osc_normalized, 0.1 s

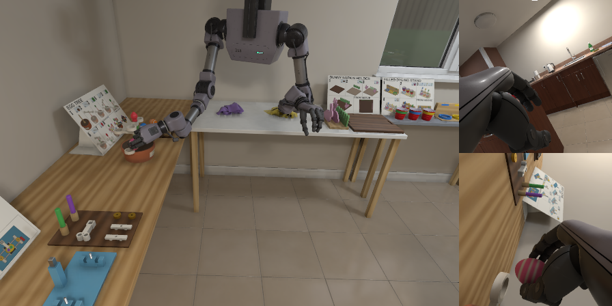R 665 -319 147, 17 -84 -51, 98 13 13, 37, tips 15 19 124, 23 71 126, 5 71 125, -12 43 56, -28 39 51. L 452 421 295, 55 33 -77, -52 -59 -62, 41, tips 15 -19 124, 23 -75 126, 5 -74 125, -11 -40 66, -27 -38 59. Base. Camera 1511 519 733, -81 -34 -48, -41 91 4

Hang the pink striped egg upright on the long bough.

[-0.019, -0.033, -0.002, -0.044, 0.050, -0.005, 0.53, 0.000, 0.000, 0.000, 0.000, 0.000, 0.000, 0.000, 0.000, 0.000, 0.000, 0.000, 0.000, 0.000, 0.000, 0.000, 0.000, 0.000, 0.000, 0.000, 0.000, 0.000, 0.15, 0.000, 0.000, 0.000, 0.000, 0.000, 0.000, 0.000, 0.000, 0.000, 0.000, 0.000, 0.000, 0.000, 0.000, 0.000, 0.000, 0.000, 0.000]
